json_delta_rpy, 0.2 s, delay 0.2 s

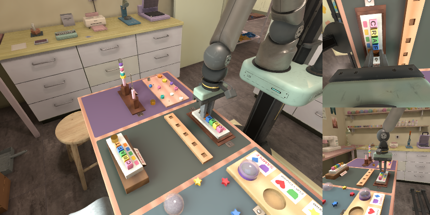R 481 69 48, 0 0 -100, 100 0 0, 17. Camera 859 415 495, -36 -67 -65, -87 49 -2

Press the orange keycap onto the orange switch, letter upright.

{"arm": {"position": {"x": -0.3, "y": 0.3, "z": -5.5}, "rotation": {"roll": -0.5, "pitch": 0.2, "yaw": -0.5}, "grip": 0.00}}
